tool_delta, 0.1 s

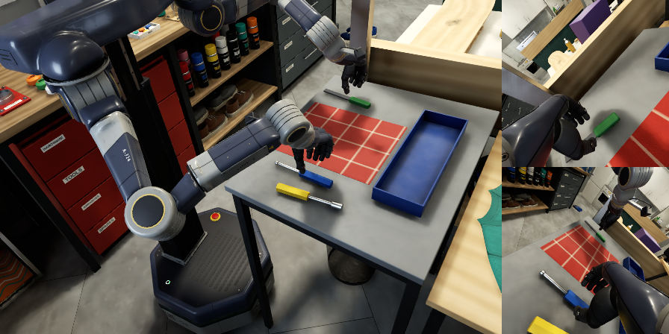R 57 630 675, 0 100 0, 50 0 86, 38, tips 15 20 124, 21 74 125, 4 74 125, -12 74 122, -27 76 109. L 234 632 999, 0 100 0, -79 0 -62, 34, tips 15 -23 124, 21 -72 125, 4 -71 125, -12 -72 122, -28 -74 109. Base. Camera 691, -9 68 73, 99 13 0

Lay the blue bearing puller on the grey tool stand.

R498500504500500500501t500500500i500499500m500499499r500500500l500500500 L500500500t500500500i500501500m500501500r500500500l500500500 B500500500
